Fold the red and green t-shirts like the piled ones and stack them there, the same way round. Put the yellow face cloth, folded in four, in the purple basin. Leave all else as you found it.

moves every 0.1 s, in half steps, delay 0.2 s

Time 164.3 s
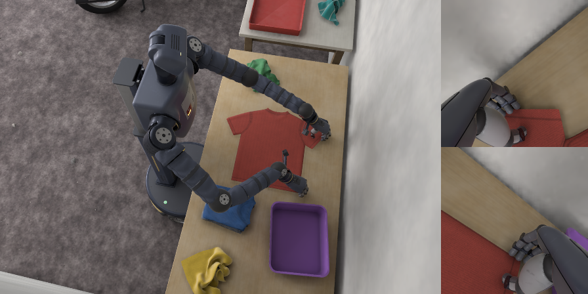C563 R583896396501600501597500477030t515524624i521570626m504569625r488570622l472572609e494826357 L618896463501600500403501523030t515475624i521431625m503431625r488430622l472428609e529838515

Li500502500m501499501r500505500l500505500
Rt500499501 Lt501495499i500504499m501501500r500506500l500506500
Lt501491499i500506499m500502500l500506500
Lt501493499i500504499m500502500r500503500
Lt501496500
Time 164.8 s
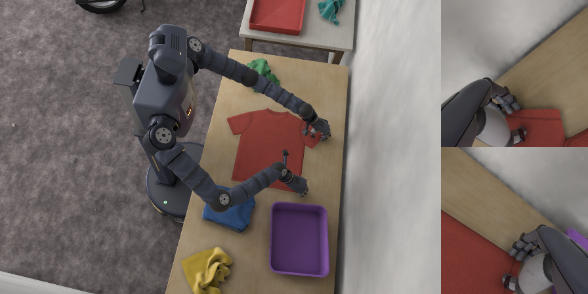C563 R583896396501600501597500477030t515524624i521570626m504569625r488570622l472572609e494826357 L618896464501600500403501523027t515474624i521434625m504431625r488435622l472433609e529838515

Lt500500501r500502500l500502500
Lt500501501r500502500
Rt500505500i500494500m500495500r500495500l500495500 Lt501493498i500504499m500503500r500502500l500502500
R497508501 L496512502t502481493i500511497m500507498r500502500l501502500
R496508500t500506500i500494500m500495500r500495500l500495500 L494512503t503470487i499516495m500510497
R496508500t500506500i500494500m500495500r500495500l500494500 L495510504t503476489r500502500l500502500
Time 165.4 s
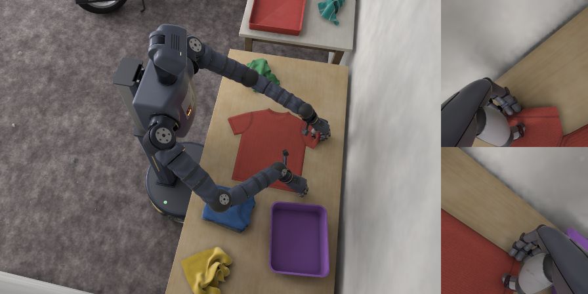C563 R583896396500600501597500477029t515525625i521569626m504569625r488569622l472571609e494826357 L618896463501600500403501523019t515469623i521437624m504434624r488438622l472436609e529838515

R496508500i500494500m500495500r500495500l500494500 L496508502t502482492i499512496m500505500r500502500l500502500
R494508499t501506500i500494500m500495500r500495500l500494500 L494510503t503482492i500513495m500504500r500503500l500503500
R494508499t501506500i500493500m500495500r500494500l501494500 Lt503482491i500515495m500504500r500503500l500503500
R496508500t500506500i500493500m500495500r500494500l501494500 L494512503t503481490i499517494m501505499r500504500l500504500
